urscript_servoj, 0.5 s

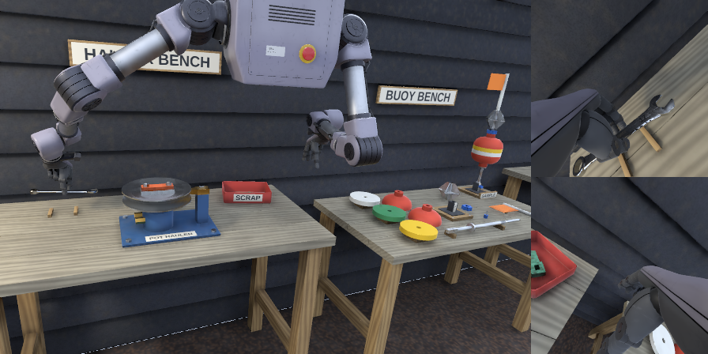R joints -27 6 129 3 -65 4, 330 -290 182, 0 0 -100, 100 0 0, 96, tips 15 -12 123, 26 105 124, 5 106 125, -16 106 122, -40 102 103. L joints -23 56 75 84 -24 -33, 316 638 89, 1 2 -100, -100 3 0, 12, tips 15 -33 124, 22 -61 125, 5 -60 125, -12 -43 56, -28 -40 51. Torso joints 618. Base. Camera -1027 332 580, 91 -28 -31, -28 -96 8
servoj([-0.4639, 0.1132, 2.2445, 0.0567, -1.1337, 0.0776]) # right
rq_move(0) # right
set_thumb([0.015, -0.012, 0.123]) # right
set_index([0.026, 0.105, 0.124]) # right
set_middle([0.005, 0.106, 0.125]) # right
set_ring([-0.016, 0.106, 0.122]) # right
set_little([-0.040, 0.102, 0.103]) # right
servoj([-0.4032, 0.9833, 1.3134, 1.4697, -0.4271, -0.5769]) # left
rq_move(222) # left
set_thumb([0.015, -0.033, 0.124]) # left
set_index([0.022, -0.061, 0.125]) # left
set_middle([0.005, -0.060, 0.125]) # left
set_ring([-0.012, -0.043, 0.056]) # left
set_little([-0.028, -0.040, 0.051]) # left
set_torso([0.618])
set_base([0.000, 0.000, 0.0000])

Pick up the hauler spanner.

servoj([-0.4636, 0.1120, 2.2445, 0.0551, -1.1336, 0.0768]) # right
servoj([-0.6028, 1.3581, 1.4453, 2.1859, -0.4887, -1.1429]) # left
rq_move(255) # left
set_thumb([0.017, -0.054, 0.116]) # left
set_index([0.021, -0.050, 0.121]) # left
set_middle([0.005, -0.050, 0.120]) # left
set_little([-0.027, -0.039, 0.051]) # left
